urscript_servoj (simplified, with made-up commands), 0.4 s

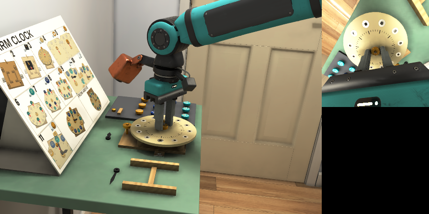R joints 29 4 109 0 67 11, 599 -299 51, 0 -1 -100, 64 77 -1, 28. Camera 602 520 439, 1 -92 -39, -100 -3 6
servoj([0.5041, 0.0763, 1.8954, -0.0078, 1.1665, 0.1964])
rq_move(189)

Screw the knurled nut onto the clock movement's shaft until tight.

servoj([0.5061, 0.0757, 1.8965, -0.0027, 1.1637, 0.2415])
rq_move(254)
